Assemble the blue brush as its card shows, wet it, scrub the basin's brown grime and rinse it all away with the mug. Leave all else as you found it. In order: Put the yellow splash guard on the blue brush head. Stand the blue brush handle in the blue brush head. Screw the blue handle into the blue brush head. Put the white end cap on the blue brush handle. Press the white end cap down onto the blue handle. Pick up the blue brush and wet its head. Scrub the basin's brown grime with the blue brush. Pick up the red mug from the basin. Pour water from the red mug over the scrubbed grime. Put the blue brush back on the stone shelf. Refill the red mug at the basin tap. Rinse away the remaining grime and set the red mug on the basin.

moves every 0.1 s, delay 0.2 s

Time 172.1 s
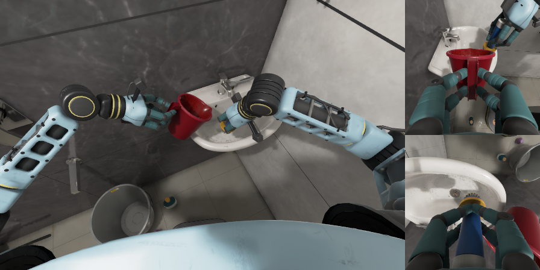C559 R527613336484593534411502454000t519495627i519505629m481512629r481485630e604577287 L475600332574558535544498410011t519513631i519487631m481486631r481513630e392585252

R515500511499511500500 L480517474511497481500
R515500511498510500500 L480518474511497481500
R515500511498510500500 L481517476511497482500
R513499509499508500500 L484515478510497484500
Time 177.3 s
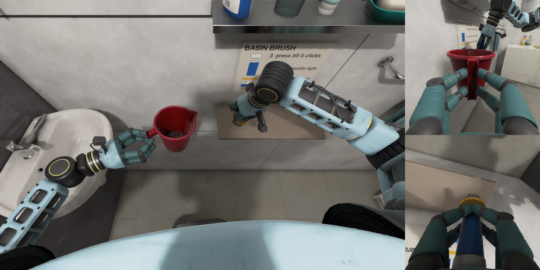C559 R537614344492594534403501476000t519495627i519505629m481512629r481485630e606576287 L461610316587511549549501413011t518514631i519487631m481486631r481513630e398593215

hold
R501504504498500500500 L500499499501500500500
R502510511496500499500
R503518519494500499500
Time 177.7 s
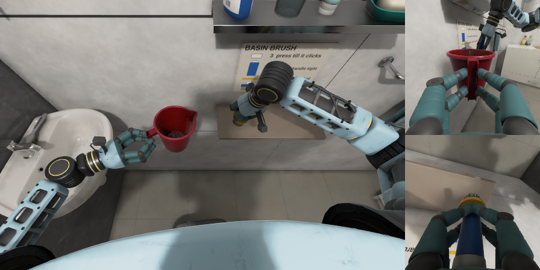C559 R537614344493594534403501476000t519495627i519505629m481512629r481485630e606576287 L461610316587511549549501413011t518514631i519487631m481486631r481513630e398593215

R503522523493500499500
R503523521493500499500
R502522516495500499500
R501521509
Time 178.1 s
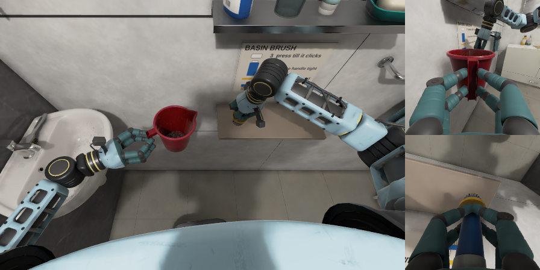C559 R538619350493596527403500476000t519495627i519505629m481512629r481485630e602577289 L461610316587511549549502413011t518514631i519487631m481486631r481513630e398593215

R501518503
R501512500
R501505499500500500500
hold
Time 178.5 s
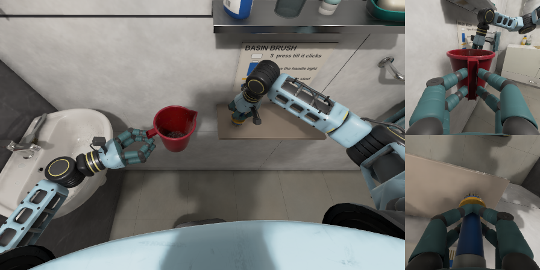C559 R538627354494597522403500476000t519495627i519505629m481512629r481485630e599579291 L461610316587511549549502413011t518514631i519487631m481486631r481513630e398593214

hold
hold
hold
hold
